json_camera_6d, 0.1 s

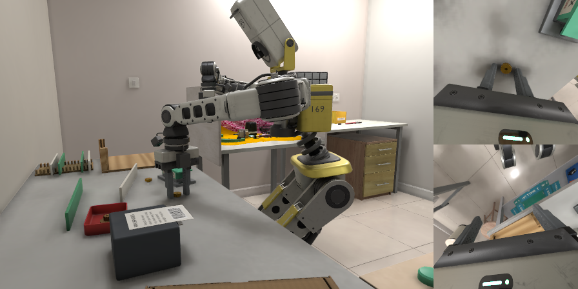R -30 -111 1295, 2 99 17, 1 17 -99, 110. L -105 130 821, 2 99 17, 81 -11 57, 38. Base. Camera 1022, -2 -99 -17
{"right": {"position": [-0.030, -0.111, 1.295], "rotation": [1.000, -0.021, 0.002, 0.005, 0.168, -0.986], "gripper": 0.110}, "left": {"position": [-0.105, 0.130, 0.821], "rotation": [-0.583, -0.127, 0.802, 0.812, -0.111, 0.573], "gripper": 0.038}, "base": [0.000, 0.000, 0.000]}

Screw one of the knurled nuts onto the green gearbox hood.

{"right": {"position": [-0.030, -0.111, 1.295], "rotation": [1.000, -0.020, 0.002, 0.005, 0.168, -0.986], "gripper": 0.110}, "left": {"position": [-0.105, 0.130, 0.821], "rotation": [-0.587, -0.128, 0.799, 0.809, -0.110, 0.577], "gripper": 0.038}, "base": [0.000, 0.000, 0.000]}
